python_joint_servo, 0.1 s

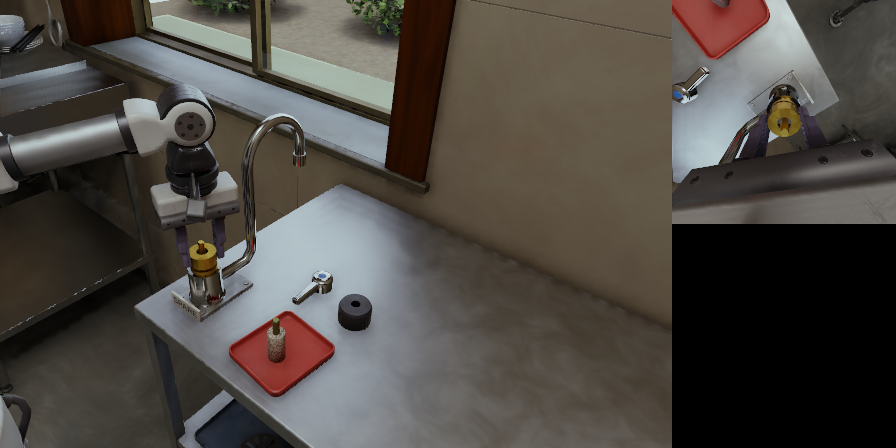R joints -92 99 77 111 77 98 84, 607 255 94, 0 0 -100, -96 27 0, 41. Torso joints 531. Base. Camera 306 -305 584, 60 56 -57, 71 -70 5
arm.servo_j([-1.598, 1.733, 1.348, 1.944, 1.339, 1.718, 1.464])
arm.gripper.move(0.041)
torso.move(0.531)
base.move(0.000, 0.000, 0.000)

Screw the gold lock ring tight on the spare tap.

arm.servo_j([-1.592, 1.736, 1.358, 1.934, 1.336, 1.720, 1.939])
arm.gripper.move(0.031)
torso.move(0.532)
